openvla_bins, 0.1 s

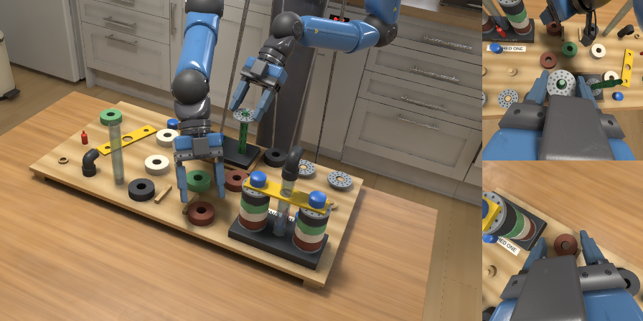R -79 70 960, 11 99 -2, -96 10 -27, 67. L 11 -116 1096, -44 89 -5, -83 -39 41, 55. Base. Camera 741, 8 -79 -60

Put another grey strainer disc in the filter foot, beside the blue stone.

128 128 128 128 128 128 181 127 137 135 128 128 128 140 128 128 128
